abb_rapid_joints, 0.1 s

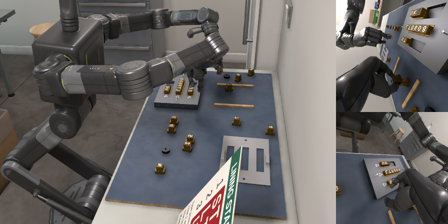R joints 106 19 -94 68 136 -84 -83, 493 -17 988, 3 4 -100, -64 77 1, 18, tips 15 24 124, 15 69 126, 7 44 72, -10 41 64, -22 40 58. L joints 84 50 -67 90 112 -60 -81, 568 162 980, 51 -20 -83, 24 97 -9, 7, tips 16 -31 124, 16 -61 126, 6 -45 63, -10 -43 56, -22 -42 50. Torso joints 234. Base. Camera 639 -1216 1670, -18 82 -55, 98 18 -5
T_ROB_R: MoveAbsJ [105.9,19.1,-94.2,68.1,136.1,-84.3,-82.8], vmax, fine, tool0;
T_ROB_R: g_MoveTo 18.0;
T_ROB_R: Set_thumb [15.2,23.8,124.4];
T_ROB_R: Set_index [15.5,69.4,125.8];
T_ROB_R: Set_middle [6.6,44.3,71.7];
T_ROB_R: Set_ring [-10.0,41.2,63.7];
T_ROB_R: Set_little [-21.8,39.7,57.7];
T_ROB_L: MoveAbsJ [84.0,50.3,-67.0,90.4,112.0,-60.1,-80.7], vmax, fine, tool0;
T_ROB_L: g_MoveTo 7.0;
T_ROB_L: Set_thumb [15.6,-30.6,124.4];
T_ROB_L: Set_index [16.2,-60.6,125.6];
T_ROB_L: Set_middle [6.4,-44.8,63.2];
T_ROB_L: Set_ring [-10.0,-43.0,55.9];
T_ROB_L: Set_little [-21.8,-41.8,50.4];
Set_torso [233.7];
Set_base [0.0,0.0,0.0];

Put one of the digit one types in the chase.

T_ROB_R: MoveAbsJ [109.0,29.5,-98.2,78.3,133.6,-70.2,-64.2], vmax, fine, tool0;
T_ROB_R: Set_thumb [15.2,24.0,124.5];
T_ROB_R: Set_index [15.6,68.4,125.7];
T_ROB_R: Set_middle [6.6,43.5,73.5];
T_ROB_R: Set_ring [-10.0,41.3,64.9];
T_ROB_R: Set_little [-21.4,39.5,58.7];
T_ROB_L: MoveAbsJ [81.0,49.7,-63.2,90.1,125.0,-74.1,-99.5], vmax, fine, tool0;
T_ROB_L: g_MoveTo 0.0;
T_ROB_L: Set_thumb [16.9,-43.4,120.8];
T_ROB_L: Set_index [17.6,-49.5,122.0];
T_ROB_L: Set_middle [6.3,-44.8,63.2];
T_ROB_L: Set_ring [-10.2,-43.2,55.8];
T_ROB_L: Set_little [-21.5,-41.8,50.3];
